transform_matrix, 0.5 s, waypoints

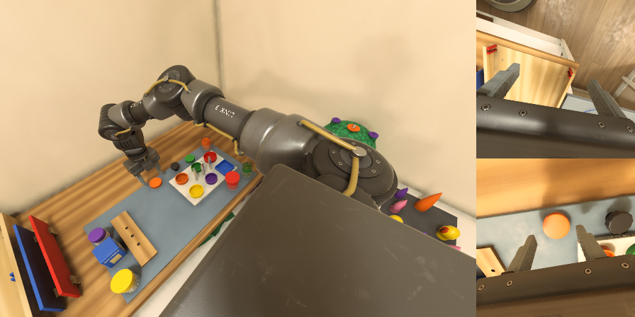R 642 -217 862, -1 0 -100, -1 -100 0, 64. L 334 476 1080, 0 0 -100, 0 100 0, 110. Base. Head -54 48. Camera 97 -63 1458, 39 -55 -74, -81 -58 0
right matrix: 1.000 -0.007 -0.008 0.642 -0.007 -1.000 0.001 -0.217 -0.008 -0.001 -1.000 0.862; gripper: 0.064
left matrix: -1.000 0.000 -0.001 0.334 0.000 1.000 0.000 0.476 0.001 0.000 -1.000 1.080; gripper: 0.110
base: 0.000 0.000 0.000
head: -0.947 0.833

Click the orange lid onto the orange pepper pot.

right matrix: 1.000 -0.008 -0.001 0.642 -0.008 -1.000 0.001 -0.218 -0.001 -0.001 -1.000 0.822
left matrix: -1.000 0.000 0.000 0.334 0.000 1.000 0.000 0.476 0.000 0.000 -1.000 1.081
